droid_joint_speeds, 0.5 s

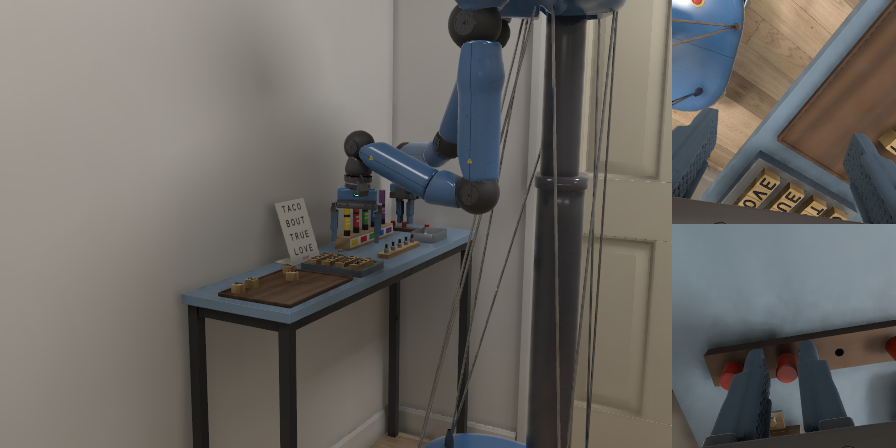R joints 56 27 58 0 -86 -130, 364 -641 38, 0 0 -100, -96 28 0, 24. L joints -19 -9 121 0 -110 -61, 364 118 131, 5 -1 -100, 98 17 4, 94. Torso joints 765. Base. Camera -67 2035 531, 24 -95 -18, -97 -24 0

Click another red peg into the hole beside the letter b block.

[0.00, 0.00, -0.01, 0.00, 0.01, 0.00, 1.00, 0.00, 0.00, 0.00, 0.00, 0.00, 0.00, 0.00, 0.000, 0.000, 0.000, 0.000]
